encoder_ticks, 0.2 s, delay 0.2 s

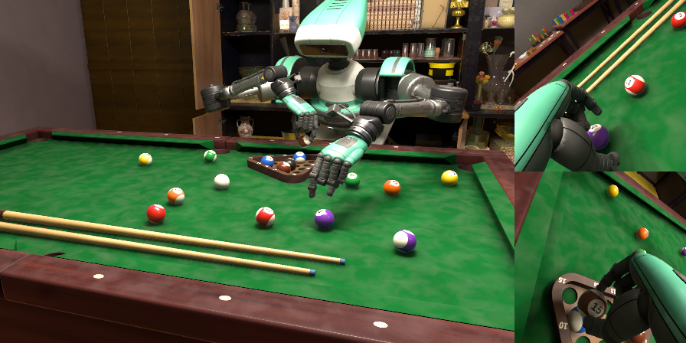R joints 103 45 -63 130 91 -72 0, 435 0 91, 0 -1 -100, 13 99 -1, 22, tips 16 21 124, 15 71 125, 6 45 62, -10 42 56, -22 42 51. L joints 114 44 -81 66 82 -42 15, 827 239 70, 20 -21 -96, -96 16 -23, 37, tips 15 -11 124, 15 -82 126, 6 -44 74, -10 -40 66, -22 -39 60. Torso joints 20. Base. Camera 1673 615 396, -80 -52 -29, -54 84 -2
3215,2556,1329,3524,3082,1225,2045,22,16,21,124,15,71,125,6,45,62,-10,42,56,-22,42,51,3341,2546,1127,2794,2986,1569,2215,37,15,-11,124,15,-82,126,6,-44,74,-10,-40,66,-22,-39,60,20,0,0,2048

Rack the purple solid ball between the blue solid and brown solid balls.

3207,2508,1302,3527,3050,1235,2054,7,17,36,121,17,57,122,7,45,63,-11,42,56,-22,42,51,3339,2511,1106,2715,2917,1605,2333,37,15,-11,124,15,-83,125,6,-44,74,-10,-41,65,-21,-39,60,21,0,0,2048
